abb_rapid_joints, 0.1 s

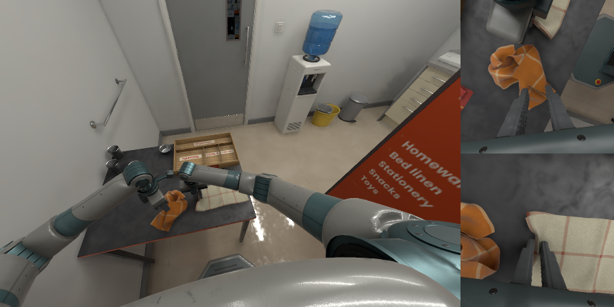R joints 41 0 -72 72 38 -89 65, 523 81 813, 0 -3 -100, -1 -100 3, 13. L joints 33 42 -55 122 52 -102 3, 447 220 947, 0 0 -100, -87 -50 0, 31. Torso joints 913. Base. Head -12 50. Camera 130 -14 1634, 62 -13 -77, -21 -98 0
T_ROB_R: MoveAbsJ [40.9,-0.2,-71.5,71.9,37.7,-89.3,64.9], vmax, fine, tool0;
T_ROB_R: g_MoveTo 12.6;
T_ROB_L: MoveAbsJ [33.3,41.9,-55.3,122.2,51.9,-101.9,3.0], vmax, fine, tool0;
T_ROB_L: g_MoveTo 30.8;
Set_torso [913.3];
Set_base [0.0,0.0,0.0];
Set_head [-12.0,50.2];

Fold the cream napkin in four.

T_ROB_R: MoveAbsJ [40.7,0.3,-71.5,72.2,37.7,-89.2,64.8], vmax, fine, tool0;
T_ROB_R: g_MoveTo 9.6;
Set_base [0.0,0.1,0.0];
